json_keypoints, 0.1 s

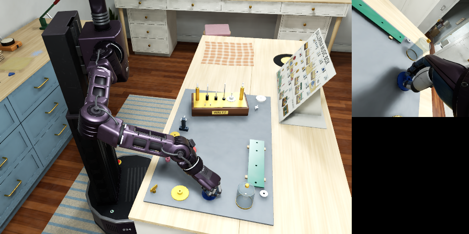R 415 -571 913, 0 0 -100, 89 -45 0, 9, tips 13 26 104, 19 47 105, 5 49 105, -8 34 49, -18 33 45. Base. Camera 302 -1131 1704, 2 77 -64, 100 -6 -5
{"arm": {"points": [414.5, -571.3, 1033.0, 401.4, -564.2, 913.0, 427.6, -577.5, 912.9], "thumb": [13.3, 26.3, 104.1], "index": [19.4, 47.4, 104.6], "middle": [5.4, 49.3, 105.4], "ring": [-7.9, 34.0, 49.1], "little": [-17.5, 33.0, 44.5]}, "base": [0.0, 0.0, 0.000]}

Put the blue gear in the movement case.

{"arm": {"points": [420.1, -551.3, 1055.2, 411.1, -546.8, 935.2, 429.4, -554.9, 935.2], "thumb": [12.2, 38.1, 100.3], "index": [18.5, 43.0, 103.0], "middle": [4.4, 41.2, 102.4], "ring": [-8.9, 34.9, 47.1], "little": [-17.4, 33.8, 43.5]}, "base": [0.1, 0.0, 0.000]}
